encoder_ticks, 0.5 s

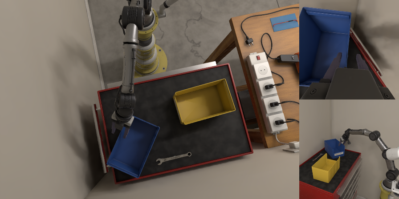R joints 17 25 18 62 -15 44 26, 597 -229 101, 45 -32 -83, -58 -81 0, 44. Camera 591 -92 1042, -12 3 -99, 21 98 0
2244,2329,2254,2750,1881,2548,2343,44

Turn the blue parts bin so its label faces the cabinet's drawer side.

2248,2400,2221,2674,1893,2582,2325,44
